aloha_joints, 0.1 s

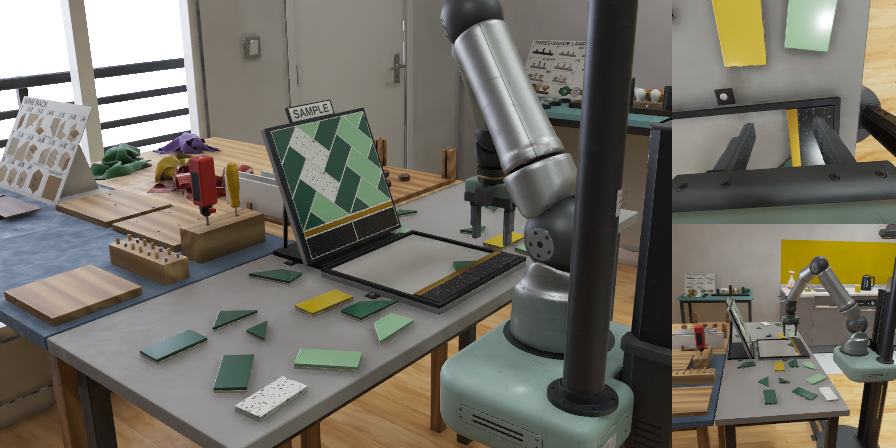R joints 13 32 -41 115 30 43 19, 353 -328 58, 0 0 -100, -100 2 0, 65. Torso joints 522. Base. Camera -415 991 581, 64 -70 -31, -74 -67 -3
[0.224, 0.558, -0.720, 2.016, 0.529, 0.759, 0.330, 0.59, 0.522, 0.000, 0.000, 0.000]

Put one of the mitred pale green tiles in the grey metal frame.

[0.364, 0.649, -0.720, 1.869, 0.563, 0.836, 0.230, 0.59, 0.522, 0.000, 0.000, 0.000]
